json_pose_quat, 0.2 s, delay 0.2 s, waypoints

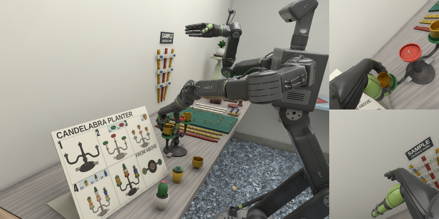R 505 -121 570, 62 75 -23, 78 -61 13, 96, tips 15 -12 123, 21 106 124, 4 106 125, -13 107 122, -28 104 102. L 507 272 149, 0 2 -100, -94 34 1, 38, tips 16 -18 124, 24 -70 125, 6 -71 125, -10 -41 58, -21 -40 53. Base. Camera 296 1258 545, 22 -93 -29, -96 -26 9
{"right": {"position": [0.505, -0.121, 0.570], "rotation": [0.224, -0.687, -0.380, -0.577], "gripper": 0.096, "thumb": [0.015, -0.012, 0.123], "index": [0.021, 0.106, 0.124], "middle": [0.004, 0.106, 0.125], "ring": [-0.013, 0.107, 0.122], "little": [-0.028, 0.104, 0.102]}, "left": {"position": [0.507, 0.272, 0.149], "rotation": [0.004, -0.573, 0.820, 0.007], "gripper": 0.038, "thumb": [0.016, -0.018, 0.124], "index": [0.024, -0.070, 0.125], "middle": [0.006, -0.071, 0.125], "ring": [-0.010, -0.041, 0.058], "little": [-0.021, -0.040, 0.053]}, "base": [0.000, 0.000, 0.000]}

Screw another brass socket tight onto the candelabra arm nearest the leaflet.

{"right": {"position": [0.505, -0.122, 0.569]}, "left": {"position": [0.506, 0.272, 0.149], "rotation": [0.001, -0.341, 0.940, 0.005], "gripper": 0.024, "thumb": [0.019, -0.060, 0.109], "index": [0.021, -0.047, 0.118], "middle": [0.006, -0.048, 0.116], "ring": [-0.010, -0.041, 0.057], "little": [-0.021, -0.041, 0.052]}}
